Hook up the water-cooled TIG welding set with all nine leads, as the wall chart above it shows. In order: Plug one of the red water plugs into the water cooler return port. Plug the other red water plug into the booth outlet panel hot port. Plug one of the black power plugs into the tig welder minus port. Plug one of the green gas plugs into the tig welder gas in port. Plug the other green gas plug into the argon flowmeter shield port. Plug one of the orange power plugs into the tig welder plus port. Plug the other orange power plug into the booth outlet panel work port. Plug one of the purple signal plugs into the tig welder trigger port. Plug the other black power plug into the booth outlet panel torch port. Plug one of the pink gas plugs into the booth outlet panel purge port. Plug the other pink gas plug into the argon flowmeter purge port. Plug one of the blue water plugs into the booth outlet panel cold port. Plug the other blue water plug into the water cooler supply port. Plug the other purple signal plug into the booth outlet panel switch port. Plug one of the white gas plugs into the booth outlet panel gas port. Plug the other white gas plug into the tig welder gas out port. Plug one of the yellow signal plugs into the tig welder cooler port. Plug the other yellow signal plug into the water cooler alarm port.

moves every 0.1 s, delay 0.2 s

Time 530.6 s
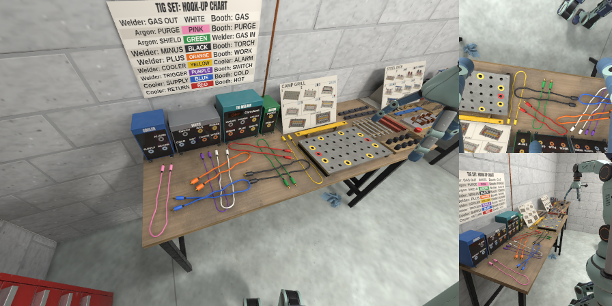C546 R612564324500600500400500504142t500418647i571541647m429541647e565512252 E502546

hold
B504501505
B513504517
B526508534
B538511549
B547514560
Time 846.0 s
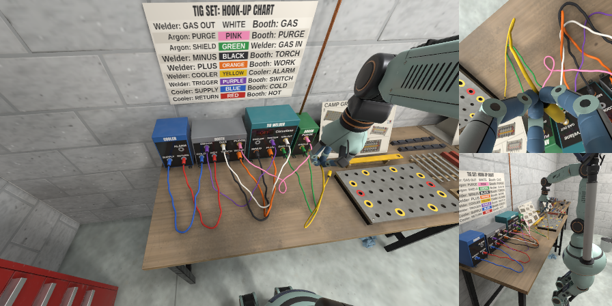C546 R567595330500599512445490583001t500495647i512507647m494504649e552509243 E492546

R468529535t500516490i481489488
R471530535500501500500t500517490i480488487m524486482
R473532537i479488486
R477534537t500518489i478487486m525485481
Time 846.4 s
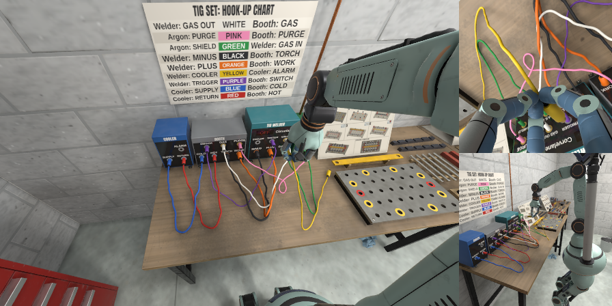C546 R553606345500599512446490583000t500495647i511507647m494504649e552512260 E492546

R482537537t500519488i477487485m526484479
R487539537t500520488i477486484m527484478
R491539538t500521487i476486483m528483477
R494538539t500521486i475486482m529483476
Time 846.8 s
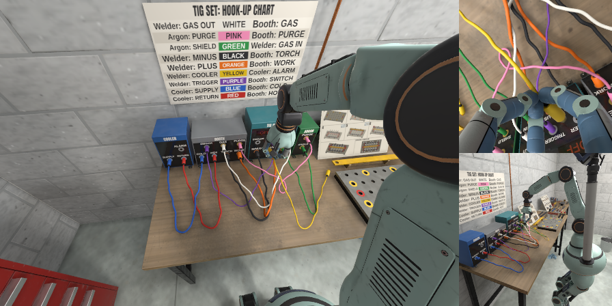C546 R545621360501599511446491584000t500495647i511506646m494504649e550519279 E492546

R495531535t500522486i474485481m530482475
R496521529t500523485i473485480m531482474
R497512521t500523484i473484479m532481472
R498506514t500524484i472484478m532481471
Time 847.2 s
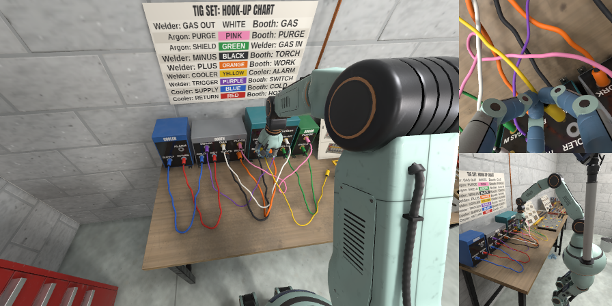C546 R542635375500599511446490584000t500496647i511506646m495504649e548530295 E492546

R498503507t500521487i475485482m529482476
Rt500515491i482490489m522486484
R500500501501500500500t500513493i484491491m520488486
Rt500514492
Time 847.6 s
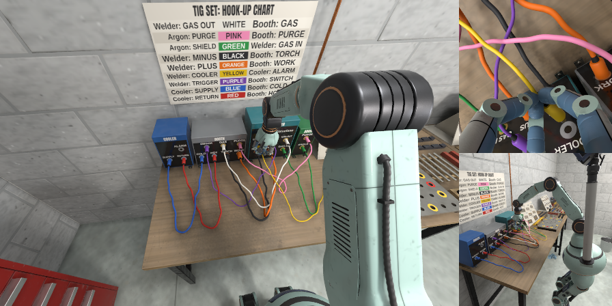C546 R541637380500599512446490584000t500496647i511506646m495504649e548533298 E492546

hold
hold
R500499502502502500500
R500498504503505500500
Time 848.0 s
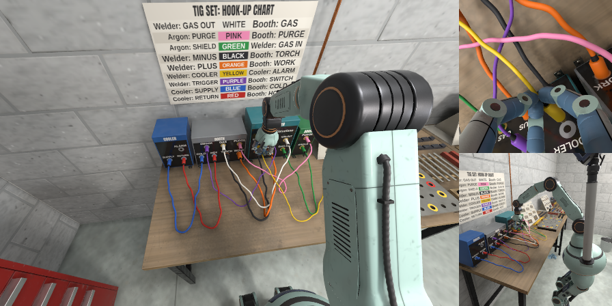C546 R541637381500599513446489584000t500495647i511506647m494504649e548533298 E492546

R499498504502504500500
R499499503
R500500504
R500500505
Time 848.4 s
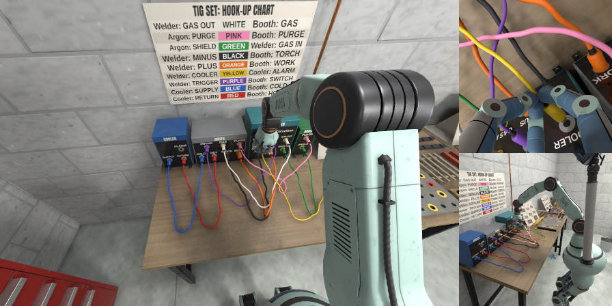C546 R541637382501599515450487586000t500495647i511506647m494504649e548532298 E492546

R499500506
R499500506
R499501506
R500500506
